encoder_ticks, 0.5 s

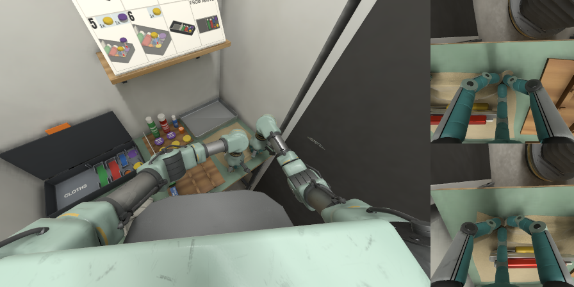R joints 30 19 -22 75 68 -121 -32, 513 -264 815, 0 0 -100, 2 100 0, 13, tips 0 -12 146, 15 9 146, -12 7 146. L joints 51 -11 -82 58 79 -98 67, 438 -129 815, 0 -1 -100, -85 52 0, 9, tips 0 10 146, 13 -7 147, -12 -7 147. Torso joints 508. Base. Head -5 55. Camera 97 -8 1532, 57 -5 -82, -9 -100 0
2385,2259,1803,2904,2819,673,1681,13,0,-12,146,15,9,146,-12,7,146,2624,1927,1115,2710,2949,933,2814,9,0,10,146,13,-7,147,-12,-7,147,508,0,0,2048,1991,2673

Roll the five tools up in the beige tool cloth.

2387,2257,1801,2896,2813,680,1676,0,0,-4,147,14,7,147,-6,3,147,2624,1925,1115,2698,2947,938,2805,0,0,1,146,11,-7,147,-4,-2,147,508,0,0,2048,1991,2673
